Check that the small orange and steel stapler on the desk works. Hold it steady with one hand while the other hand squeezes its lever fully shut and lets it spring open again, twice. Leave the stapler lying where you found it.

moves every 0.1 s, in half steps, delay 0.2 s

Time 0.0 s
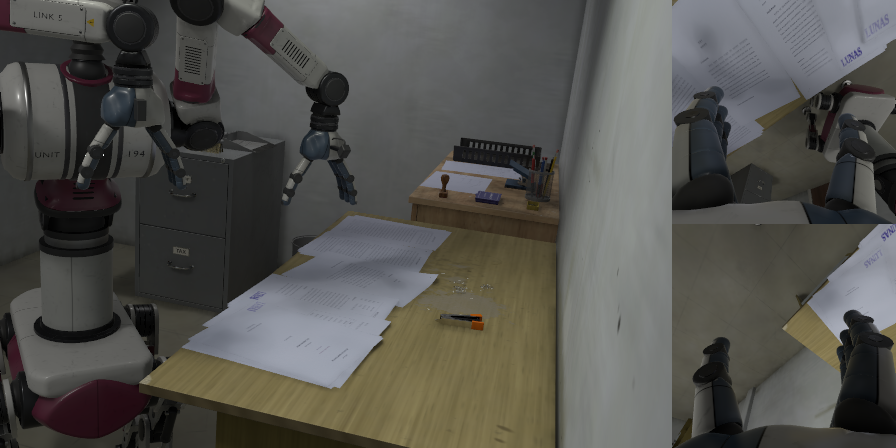C516 R424573532500600500588500547126t500425645i523574647m500574647r477574647e345515529 L499598627500600500412500453126t500576645i523426647m500426647r477426647e437498600

hold
Ri500503499r500503499
Ri500511495r500511495
Ri500517491r500517491
Ri500521487r500521487
Ri500517489r500517489
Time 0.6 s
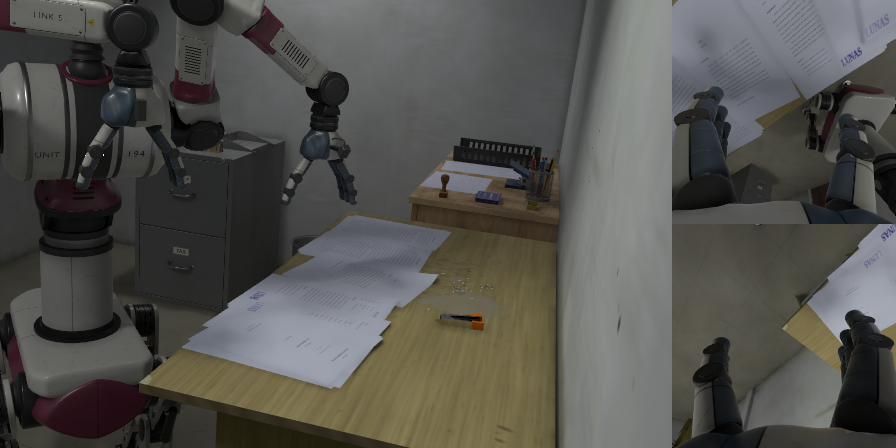C516 R424573532500600500588500547126t500425645i523577645m500574647r477577645e345515529 L499598627500600500412500453126t500576645i523426647m500426647r477426647e437498600

Ri500511492r500511492
Ri500507494r500507494
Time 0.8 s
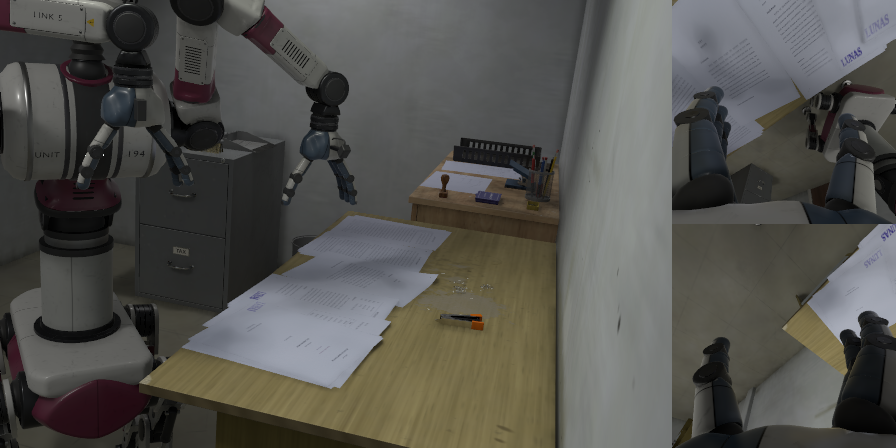C516 R424573532500600500588500547126t500425645i523589639m500574647r477589639e345515529 L499598627500600500412500453126t500576645i523426647m500426647r477426647e437498600

hold
hold
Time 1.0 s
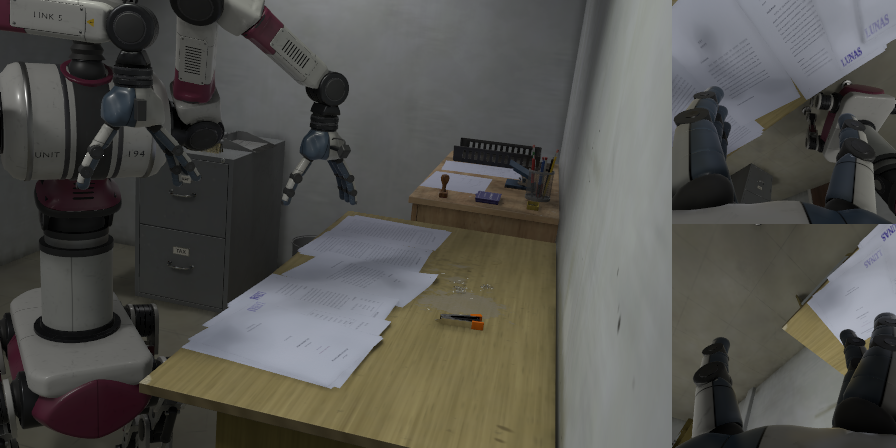C516 R424573532500600500588500547126t500424645i523599633m500574647r477599633e345515529 L499598627500600500412500453126t500576645i523426647m500426647r477426647e437498600

Li500498499r500498499
Li500490495r500490495
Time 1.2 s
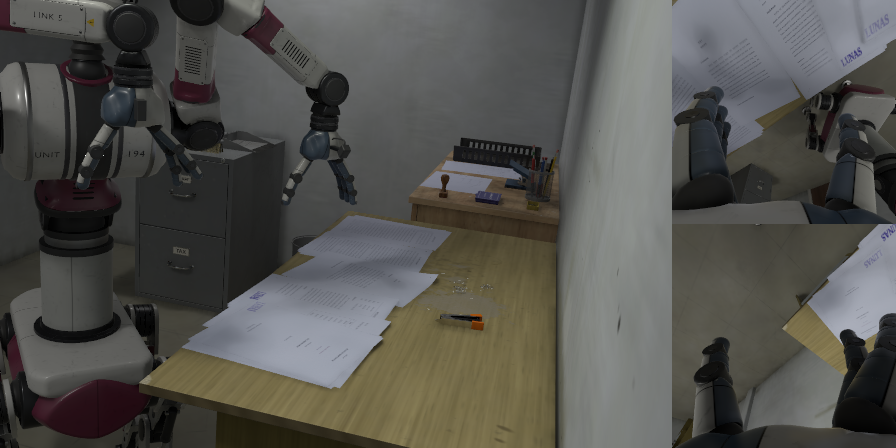C516 R424573532500600500588500547126t500424645i523601630m500574647r477601630e345515529 L499598627500600500412500453126t500576645i523426647m500426647r477426647e437498600

Li500486493r500486493
Li500480489r500480489
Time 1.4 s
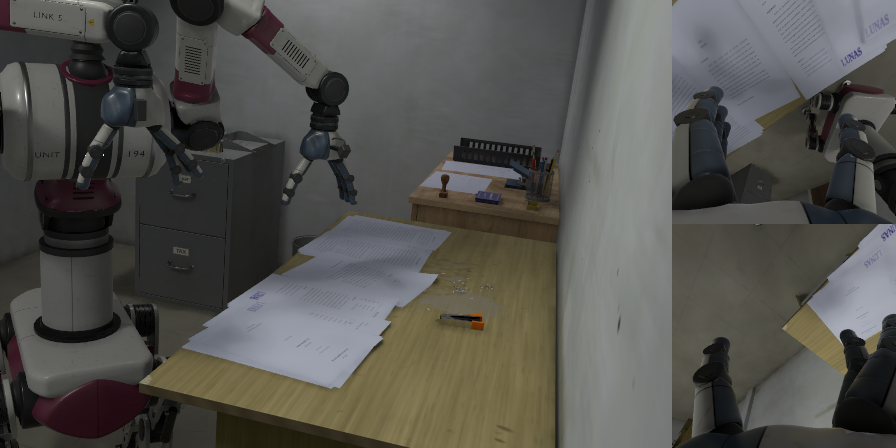C516 R424573532500600500588500547126t500424645i523602629m500574647r477602629e345515529 L499598627500600500412500453126t500576645i523425646m500426647r477425646e437498600

Li500485491r500485491
Li500487491r500487491
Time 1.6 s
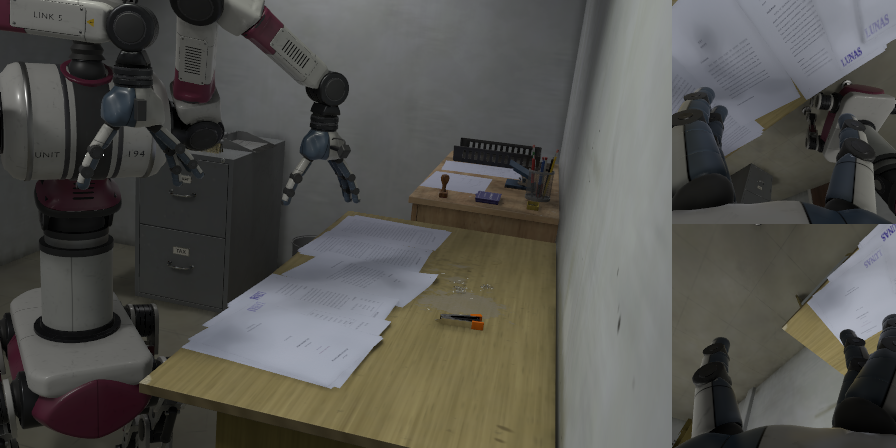C516 R424573532500600500588500547126t500424645i523602629m500574647r477602629e345515529 L499598627500600500412500453126t500576645i523415642m500426647r477415642e437498600

Li500491493r500491493
hold
